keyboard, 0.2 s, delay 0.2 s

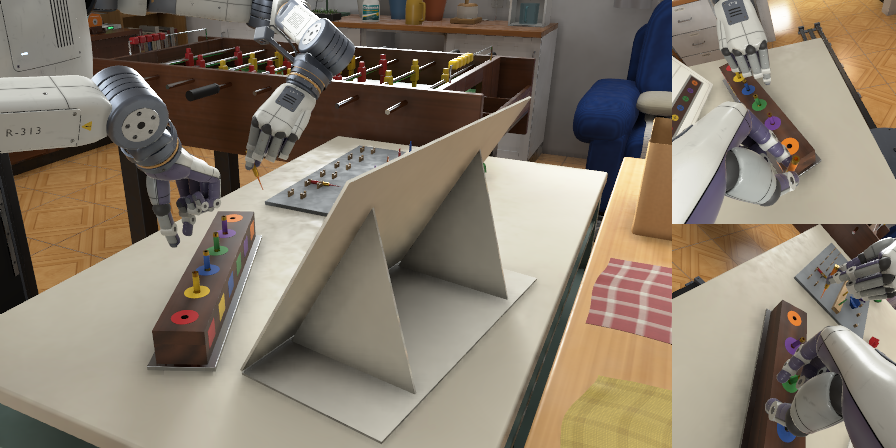R -214 354 799, 0 100 0, 30 0 95, 10, tips 15 29 124, 15 64 125, 6 43 74, -10 40 66, -22 39 60. L -137 319 1004, -41 90 12, 28 0 96, 0, tips 13 -34 125, 16 -53 126, 7 -44 68, -9 -41 60, -21 -40 55. Base. Camera 448, 0 40 92, 100 0 0

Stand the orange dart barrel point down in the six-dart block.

R> x1 L> a8 f6 s19 i2 q1 j6
